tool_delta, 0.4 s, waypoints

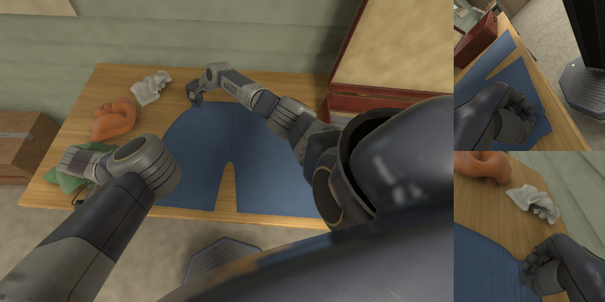R -126 670 611, -1 100 0, -78 -1 63, 5, tips 15 38 124, 21 57 126, 3 59 126, -12 58 122, -28 60 109. L -264 683 217, 1 100 0, -100 1 6, 0, tips 17 -46 120, 21 -60 125, 4 -56 124, -12 -54 122, -28 -55 109. Base. Head -29 60. Camera 1500, 0 87 49, 100 0 0

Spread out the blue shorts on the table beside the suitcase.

R500499491500500500536t500478500i500521499m500517499r500519499l499519500 L500501501500500500500t501483492i499518493m501507497r500502500l500501500 B500500500 E500500
